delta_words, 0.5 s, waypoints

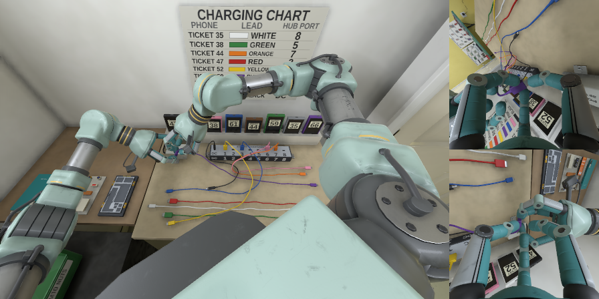R -151 429 366, -53 85 1, -72 -46 52, 19, tips 0 -18 145, 15 9 145, -15 9 145. L -170 488 373, 79 61 -2, -61 79 2, 17, tips 0 15 132, 15 -8 132, -15 -8 132. Base. Head -33 50. Camera 599, 0 77 64, 100 0 0

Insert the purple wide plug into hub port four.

R left 5 down 25 away 6 tipright 1 open 6t500497501i502501502m496502501 L right 0 close 14t500499499i495501498m504501497 B500500500 E500500
